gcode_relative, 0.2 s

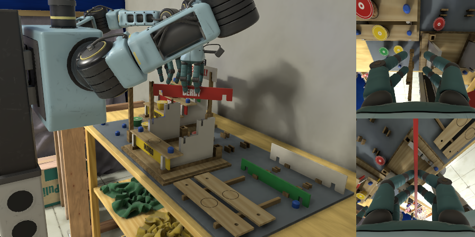R 399 -87 261, 1 0 -100, -74 -67 -1, 0, tips 19 -7 130, 19 8 130, -19 8 131, -19 -7 130. L 463 149 240, 0 0 -100, -1 -100 0, 30, tips 19 23 131, 19 -23 131, -19 -23 131, -19 23 131. Base. Camera -164 -862 477, 53 79 -31, 84 -55 3

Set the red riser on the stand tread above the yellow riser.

T1 G91 G1 X-22.0 Y27.2 Z-8.4 A0.0 B0.4 C-12.8 S0.6
T1 M100 (middle) 0.0 -1.0 -1.0
T2 G91 G1 X0.0 Y0.4 Z-0.1 A0.0 B0.0 C0.0 S29.9
